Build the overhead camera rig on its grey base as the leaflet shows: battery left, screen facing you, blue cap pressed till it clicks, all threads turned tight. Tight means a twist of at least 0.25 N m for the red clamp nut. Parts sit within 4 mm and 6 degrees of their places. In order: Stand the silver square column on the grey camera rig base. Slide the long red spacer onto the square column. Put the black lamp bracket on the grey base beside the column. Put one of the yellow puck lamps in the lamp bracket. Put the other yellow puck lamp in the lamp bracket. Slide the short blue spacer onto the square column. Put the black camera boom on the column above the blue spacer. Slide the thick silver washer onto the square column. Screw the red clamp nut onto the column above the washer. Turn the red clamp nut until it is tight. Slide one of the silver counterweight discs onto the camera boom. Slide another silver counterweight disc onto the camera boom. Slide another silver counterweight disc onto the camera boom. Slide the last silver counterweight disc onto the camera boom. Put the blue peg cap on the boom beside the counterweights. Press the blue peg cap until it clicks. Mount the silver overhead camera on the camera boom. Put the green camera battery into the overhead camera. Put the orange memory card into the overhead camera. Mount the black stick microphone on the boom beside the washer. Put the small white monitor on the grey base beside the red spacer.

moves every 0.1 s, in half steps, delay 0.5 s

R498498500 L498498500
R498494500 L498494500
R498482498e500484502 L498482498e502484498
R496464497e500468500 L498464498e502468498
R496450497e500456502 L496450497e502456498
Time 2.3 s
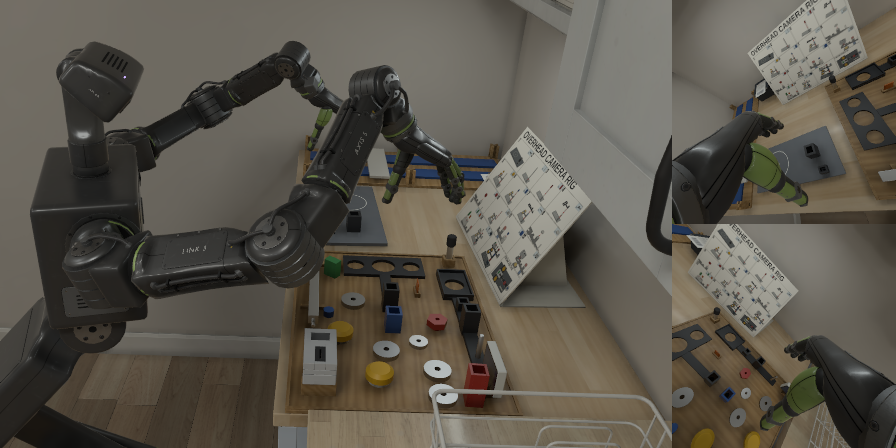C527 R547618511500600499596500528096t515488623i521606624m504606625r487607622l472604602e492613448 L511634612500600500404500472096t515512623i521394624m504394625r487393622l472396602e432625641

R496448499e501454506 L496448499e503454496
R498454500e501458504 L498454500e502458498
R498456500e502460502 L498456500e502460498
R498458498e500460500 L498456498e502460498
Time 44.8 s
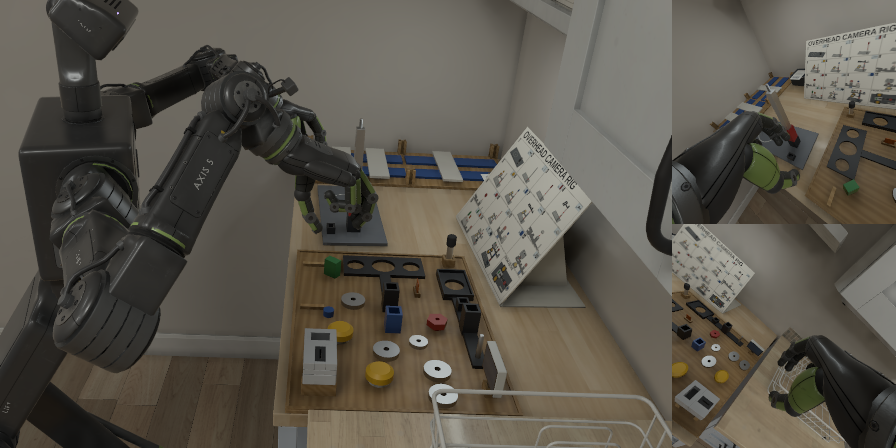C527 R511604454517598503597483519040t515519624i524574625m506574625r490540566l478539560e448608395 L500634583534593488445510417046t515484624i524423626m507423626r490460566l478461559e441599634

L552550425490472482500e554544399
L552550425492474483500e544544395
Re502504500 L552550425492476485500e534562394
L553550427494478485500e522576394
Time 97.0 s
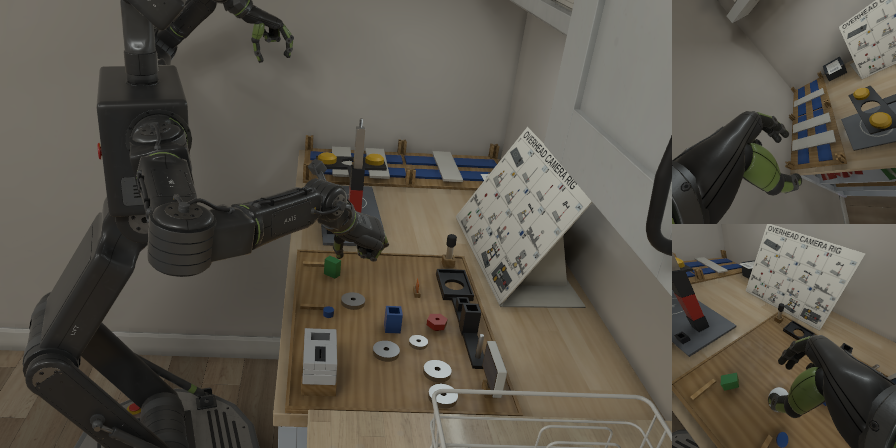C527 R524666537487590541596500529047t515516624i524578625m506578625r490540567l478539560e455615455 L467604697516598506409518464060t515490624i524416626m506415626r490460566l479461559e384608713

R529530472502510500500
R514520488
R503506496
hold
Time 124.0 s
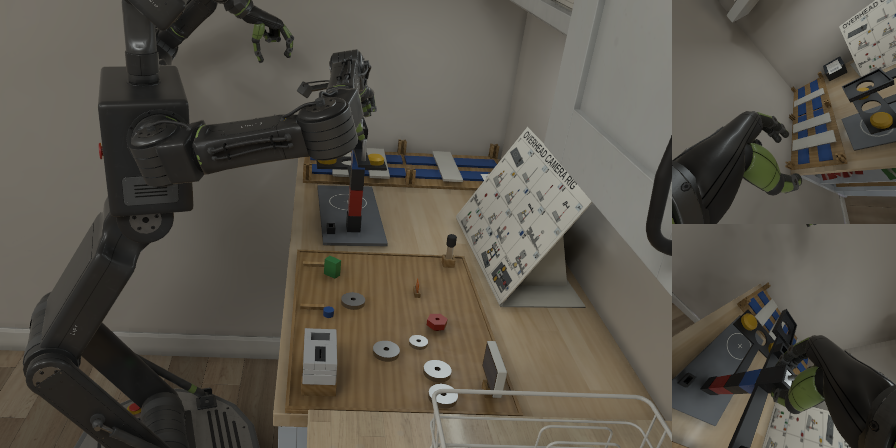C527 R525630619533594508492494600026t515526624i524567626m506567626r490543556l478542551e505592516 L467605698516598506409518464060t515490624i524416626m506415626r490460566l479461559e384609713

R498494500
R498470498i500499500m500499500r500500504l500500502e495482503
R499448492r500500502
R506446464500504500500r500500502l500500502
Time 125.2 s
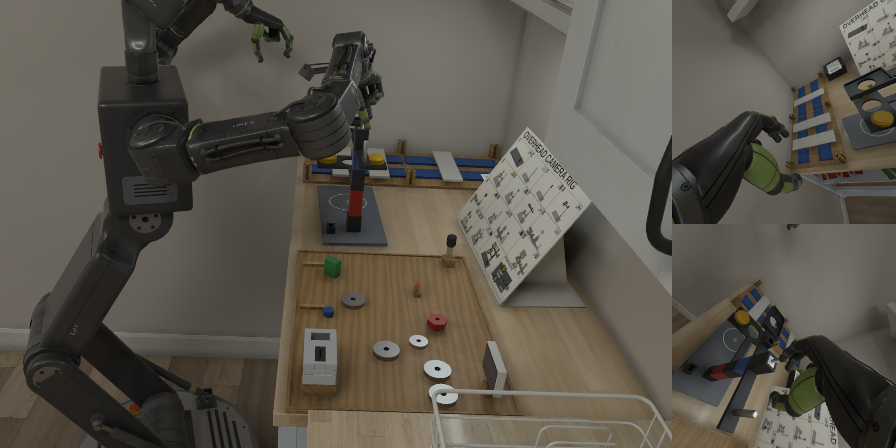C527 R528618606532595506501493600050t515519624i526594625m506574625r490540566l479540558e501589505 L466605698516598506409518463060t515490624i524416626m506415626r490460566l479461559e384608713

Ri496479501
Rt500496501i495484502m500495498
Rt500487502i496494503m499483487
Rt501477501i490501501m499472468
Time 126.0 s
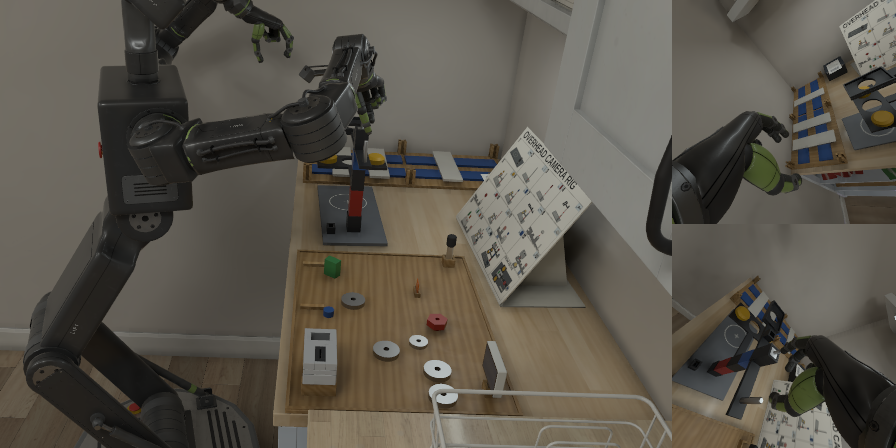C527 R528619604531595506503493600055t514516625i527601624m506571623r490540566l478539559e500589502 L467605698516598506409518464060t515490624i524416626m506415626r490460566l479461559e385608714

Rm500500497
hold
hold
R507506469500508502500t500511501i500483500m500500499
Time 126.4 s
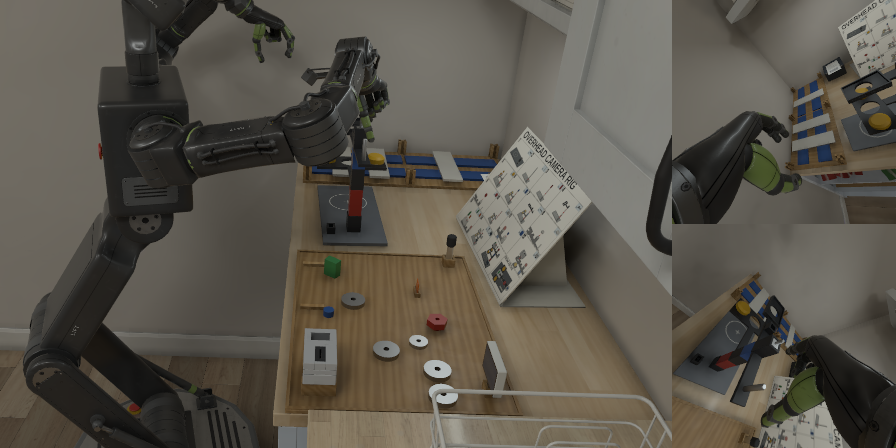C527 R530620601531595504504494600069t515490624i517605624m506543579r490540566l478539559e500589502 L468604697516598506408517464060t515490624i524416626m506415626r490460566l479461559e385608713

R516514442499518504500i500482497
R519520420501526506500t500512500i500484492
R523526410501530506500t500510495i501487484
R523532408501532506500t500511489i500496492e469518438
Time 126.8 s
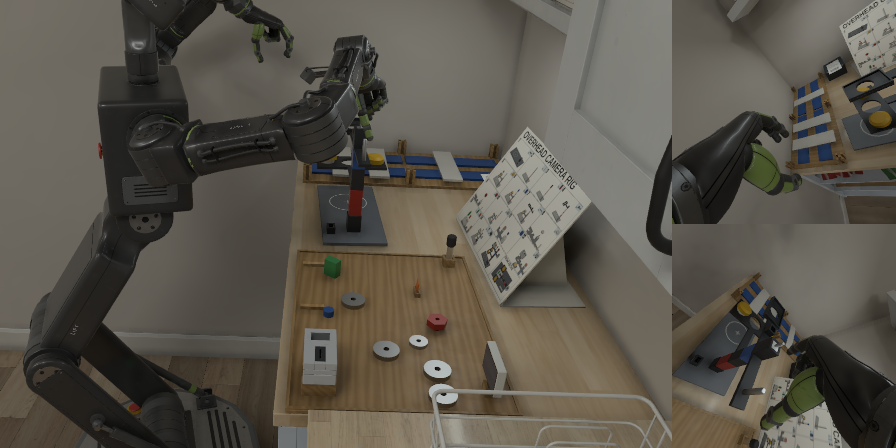C527 R529619602531595504504495600071t515488623i515605623m506543575r490540566l478539559e500589503 L467604698516598506409518464060t515490624i524416626m506415626r490460566l479461559e384609713

R523536410501534508500t501512484i500497493e467514444
R522536414501536508500t500505491i500498497
R521538418501536508500t500504493
R521540422503534507500t499503500i500497500m500500499r500500499
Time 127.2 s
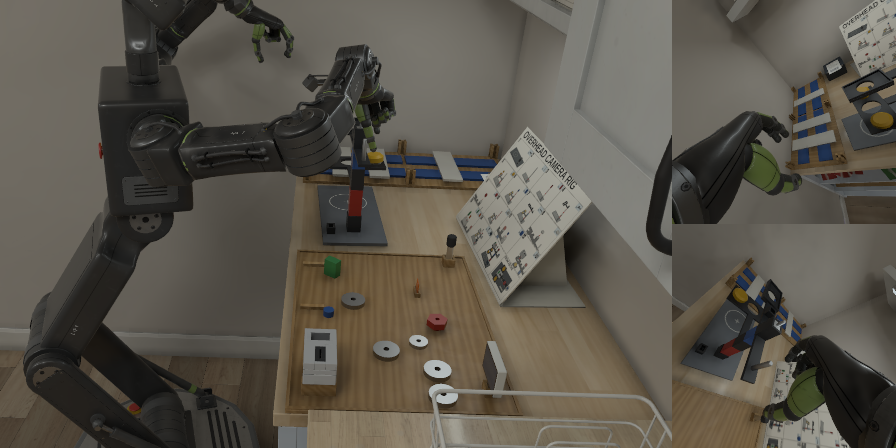C527 R533623589528596500518495598047t515502624i515584618m506543574r490540566l478539559e498591495 L467604698516598506409517464060t515490624i524416626m506415626r490460566l479461559e384609713

R521542422503534507500t500502498i500500499m500501500r499500500
R518542424503534507500m500500501r499500500
R518544424503536507500t501500498i500501500m500500501r500500501
R518546426503536507500r501500500
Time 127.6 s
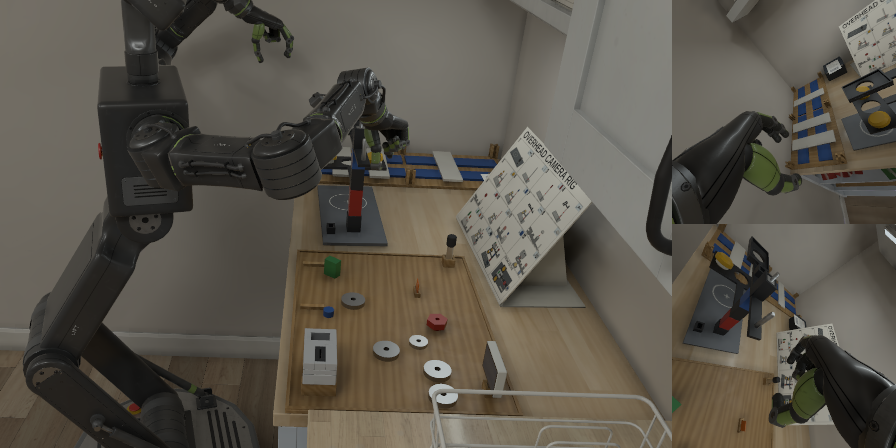C527 R538631570522597494543496590031t516514610i516578608m506543574r490540566l478539559e491595482 L467604698516598506409517464060t515490624i524416626m506415626r490460566l479461559e384609713

R518550428505534507500
R520550428505534505500
R520552426505536505500
R518556424505536505500e471514479
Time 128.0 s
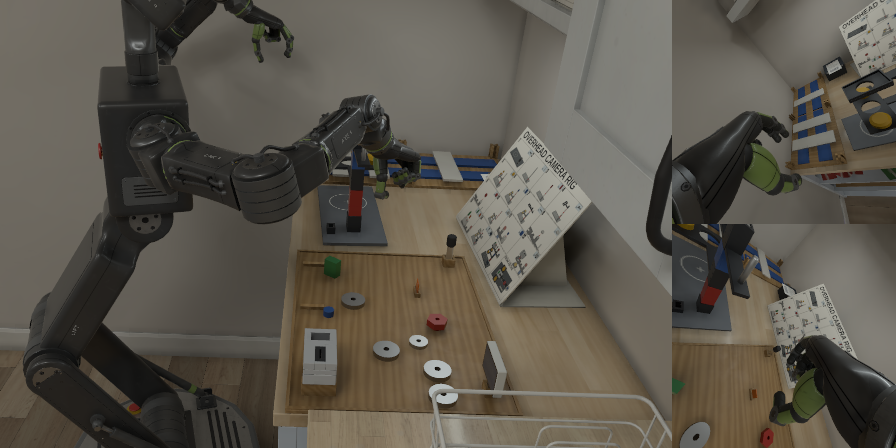C527 R543642552514599492568497573029t516517607i516577607m506544575r490540566l478539559e482603471 L467604698516598506409518464060t515490624i524416626m506415626r490460566l479461559e384609713

R518560424505534505500
R518562426506532503500
R518568426506532503500
R518570426506530503500
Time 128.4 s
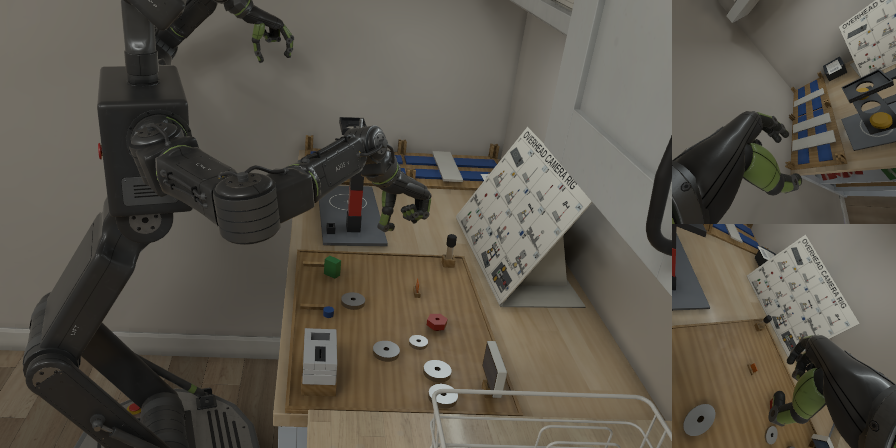C527 R547654536507600493585498553029t516517607i516577608m506544575r491540566l478539559e476608466 L467604698516598506409518464060t515490624i524416626m506415626r490460566l479461559e384609713

R517572432506528501500
R514572439504524501500
R510568451502516500500
R507556471502508500500
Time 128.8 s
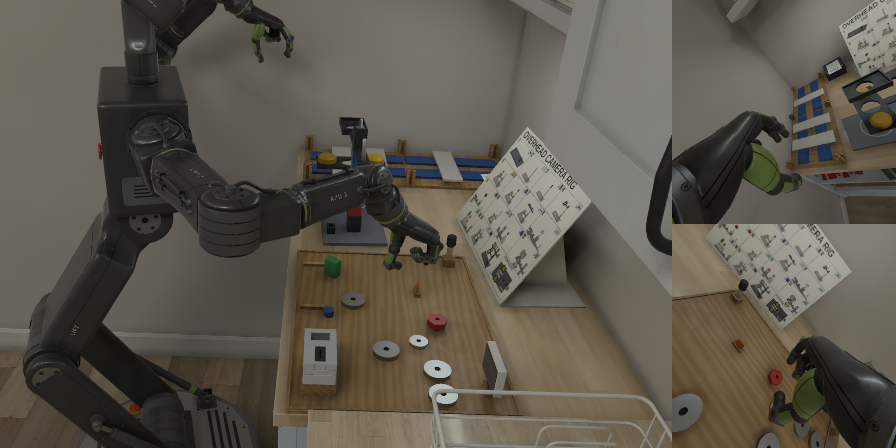C527 R551666522502600496594499533029t516517607i516577608m506544575r491540566l478539559e472611463 L467604698516598506409518464060t515490624i524416626m506415626r490460566l479461559e384609713

R502544486
R499524496
hold
hold
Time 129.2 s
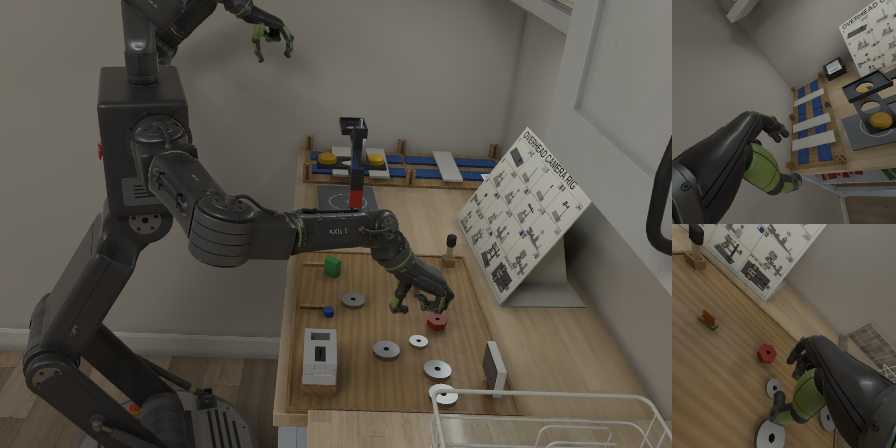C527 R555682508500600499599500514029t516517607i516577608m506544575r491540566l478539559e469614461 L467604697516598506409518464060t515490624i524416626m506415626r490460566l479461559e384609713

hold
hold
R500496502
hold
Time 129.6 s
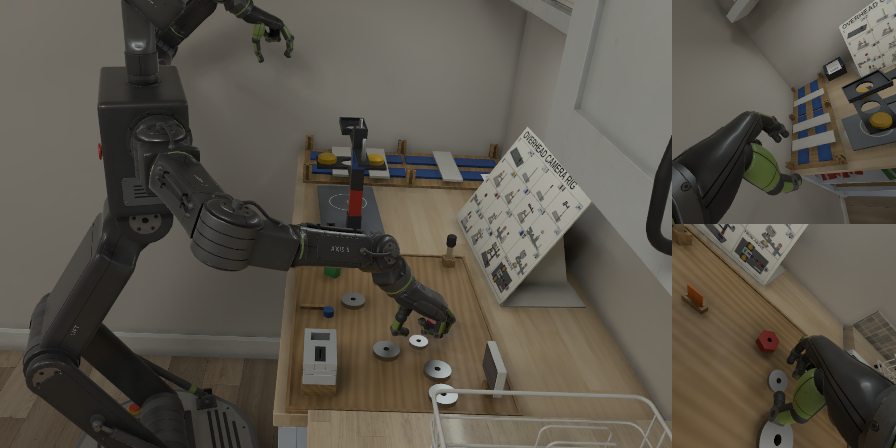C527 R555691505500600500599500512029t516517607i516577608m506544575r491540566l478539559e470616462 L467604698516598506409518464060t515490624i524416626m506415626r490460566l479461559e384609713

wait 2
R498500500
R498504500
R498508500
R496510497
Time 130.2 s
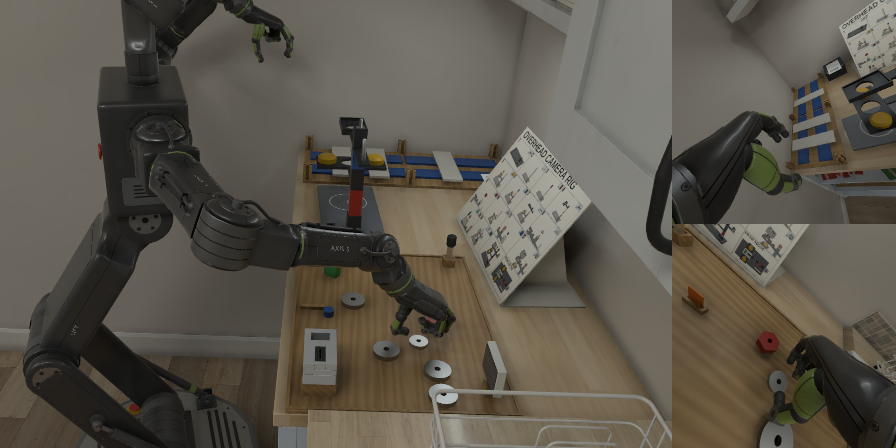C527 R555690505500600500599500512029t516517607i516577608m506544575r491540566l478539559e470616462 L467604698516598506409518464060t515490624i524416626m506415626r490460566l479461559e384609713

R496510497498502500500
R496510499
R498510502
R498510500
R498508500
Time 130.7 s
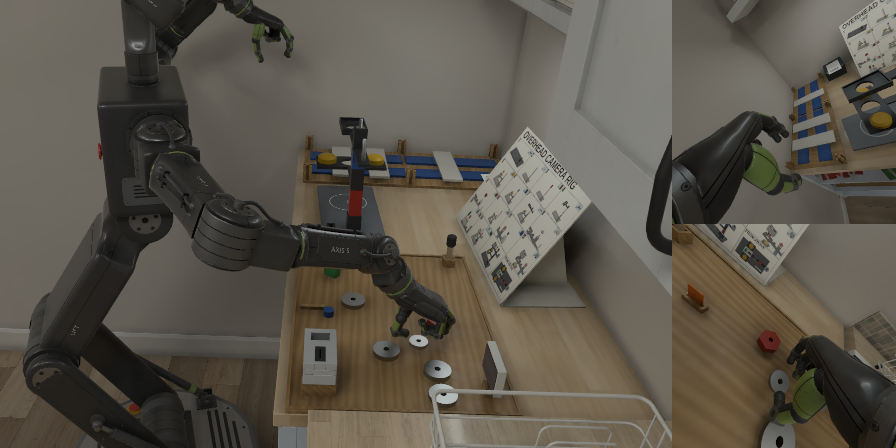C527 R555692505500600500599500512029t516517607i516577608m506544575r491540566l478539559e471616462 L467604697516598506409518464060t515490624i524416626m506415626r490460566l479461559e384609713

R498508500
R498510500
R498496500
R498496498
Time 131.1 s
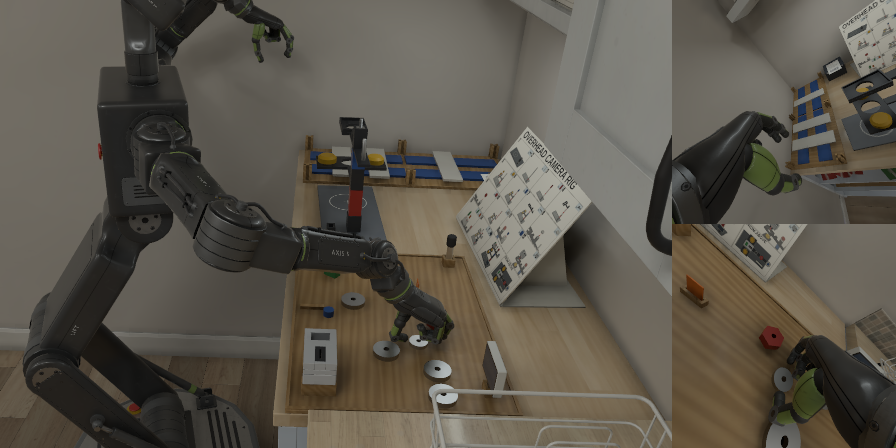C527 R555695505500600499599500511029t516517607i516577608m506544575r491540566l478539559e471617463 L467604698516598506409518464060t515490624i524416626m506415626r490460566l479461559e384609713

hold
hold
hold
hold
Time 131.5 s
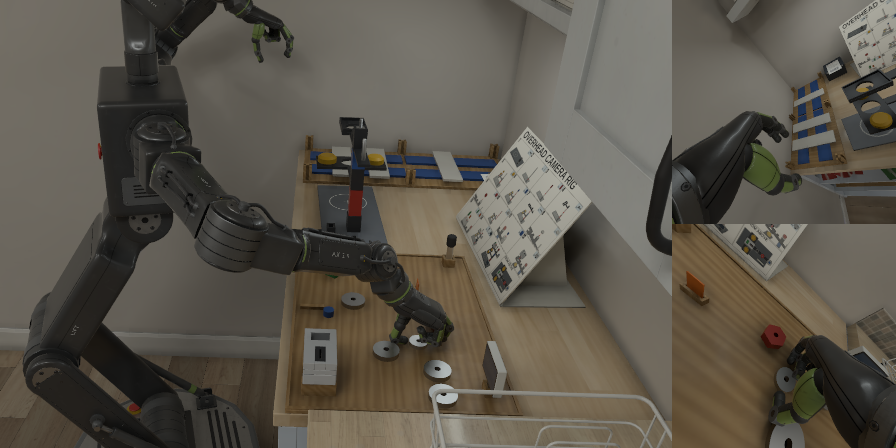C527 R555696505500600499599500511029t516517607i516577608m506544575r491540566l478539559e472617463 L467604698516598506409518464060t515490624i524416626m506415626r490460566l479461559e384609713

hold
R498500500t501505500i501494500
Rt501512500i501488500
Rt501512500i501488500
Ri500498500
Rt499497499i500498499m500500499
Rt499499498i501495498m500500497r499500497l501501498
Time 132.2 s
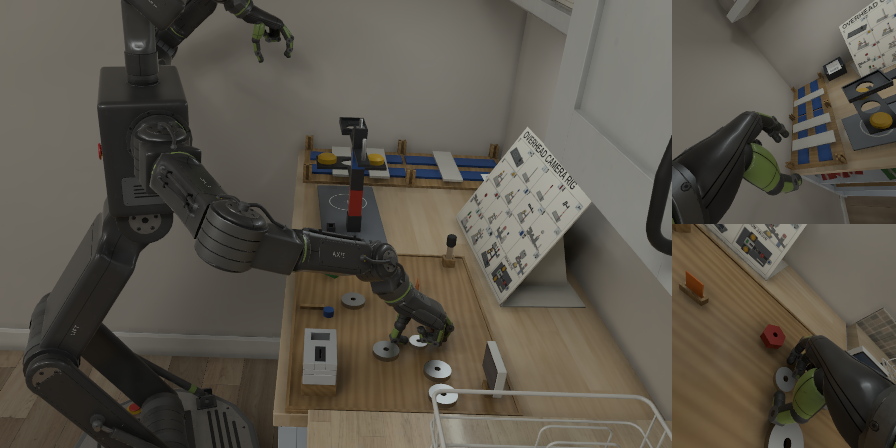C527 R555696505500600499599500511029t516517607i516577608m506544575r491540566l478539559e472617463 L467604698516598506409518464060t515490624i524416626m506415626r490460566l479461559e384609713

R498498498t500500498i501493497
R498492500t501503498i501496498m500500497r500500497l501500497
R498484500t501506498i501494498m500500497r500500497l500500498
R498478500m500500497l500500498
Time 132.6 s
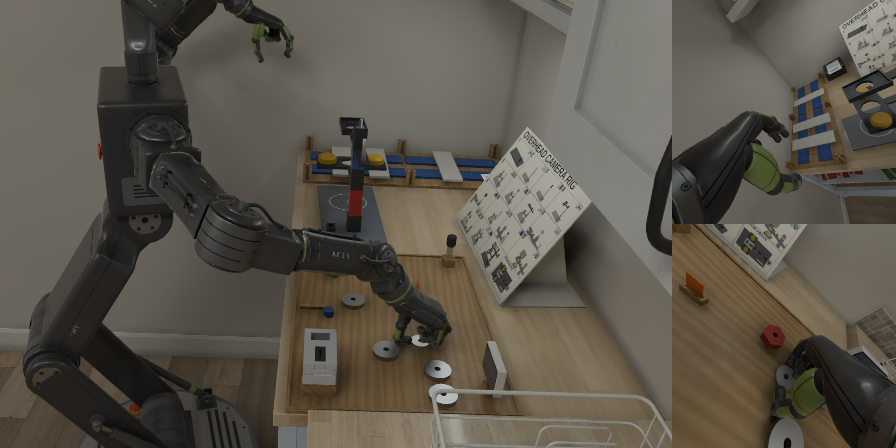C527 R555696505500600499599500511018t517524608i517571609m506544575r491540566l478539559e472617463 L467604698516598506409518464060t515490624i524416626m506415626r490460566l479461559e384609713

R498474500i501493498m500500497r500500497l500500498
R498470502t499504499m500500497l501501498
R498468502m500500497r500501497l501501498
R498470500
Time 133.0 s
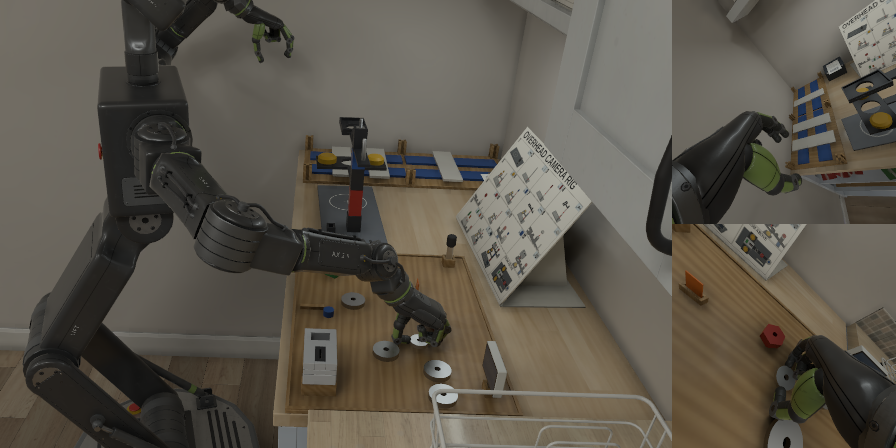C527 R555695505500600499599500511019t517523606i517569608m506544571r490540563l479539557e472617463 L467604697516598506409517464060t515490624i524416626m506415626r490460566l479461559e384609713

R498474500m500500497r500501498l500500498
R498484500
hold
Rm500501499r500501499l500501499
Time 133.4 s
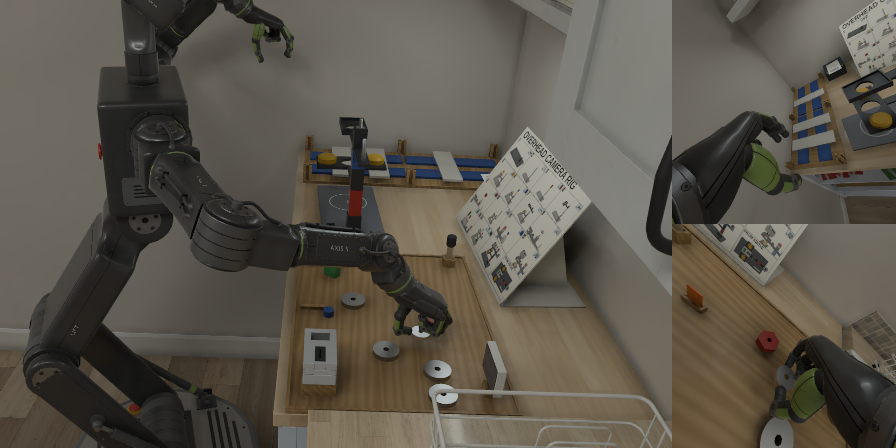C527 R555690505500600499599500511018t517523606i517569608m506544567r490540560l479540554e470616462 L467604697516598506409518464060t515490624i524416626m506415626r490460566l479461559e384609713

hold
hold
Ri501492497r499501499
hold
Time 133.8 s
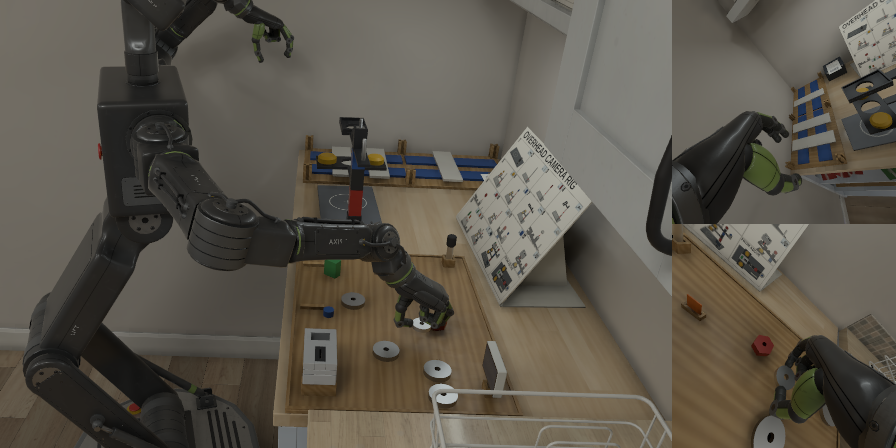C527 R555686505500600499599500511018t517523607i517569608m506544563r490542557l479541552e469615461 L467604697516598506409518464060t515490624i524416626m506415626r490460566l479461559e384609713

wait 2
R494476509
R492450523
R487432540500498498500
R483424556500496498500
R479422566500496500500
R478422571500496500500
R480426574500496500500
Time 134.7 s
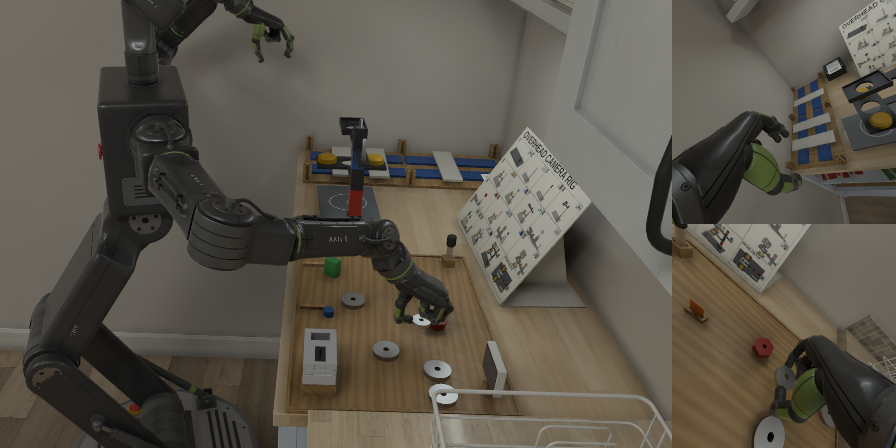C527 R555681507500600499599500511019t517523607i517569608m506545563r490543556l478542551e469615461 L467604697516598506409517464060t515490624i524416626m506415626r490460566l479461559e384609713

R478428575500494500500e533472524
R477430577500494500500
R477432577500494500500
R477436579500494500500
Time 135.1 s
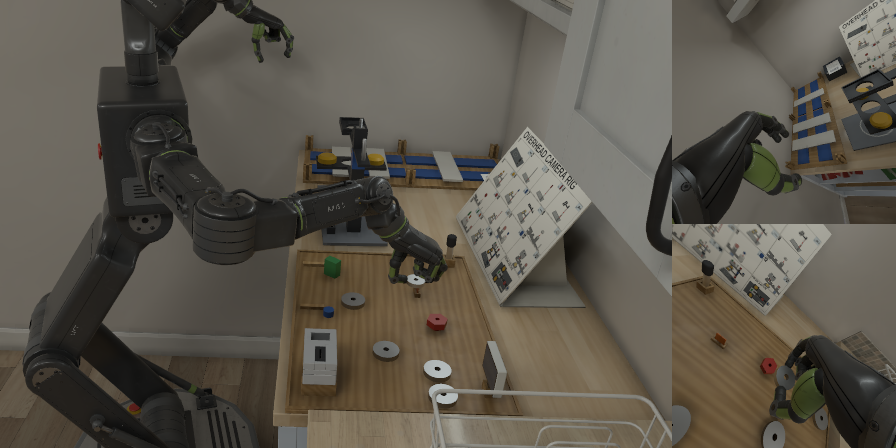C527 R551665521501600499599499514019t517523607i517569608m506545563r490543556l478542551e471613462 L467604698516598506409518464060t515490624i524416626m506415626r490460566l479461559e384609713

R477436581500494500500
R476438583500494500500
R474440583500494500500
R474442585500494500500e539456557
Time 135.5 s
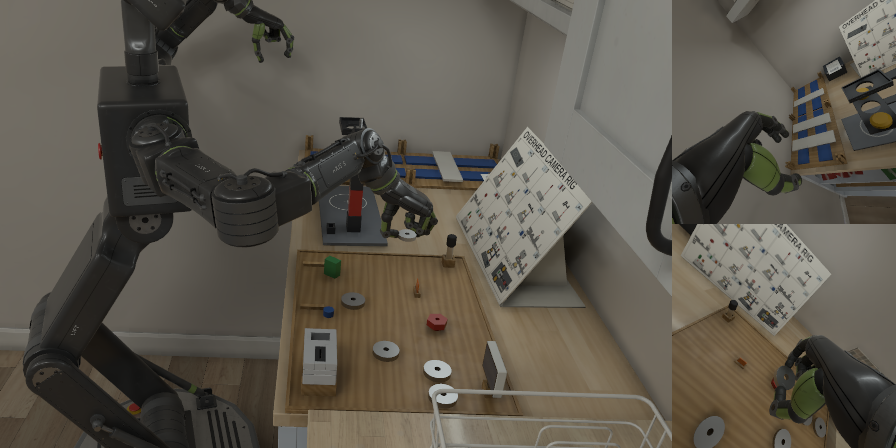C527 R546650537502600499598499518019t517523607i517569608m506545563r490543556l478542551e479607468 L467604698516598506409518464060t515490624i524416626m506415626r490460566l479461559e384609713

R474444585500492498500e536454563
R476448587500494498500e535458569
R475452589500494500500e533458574
R473454589500494500500
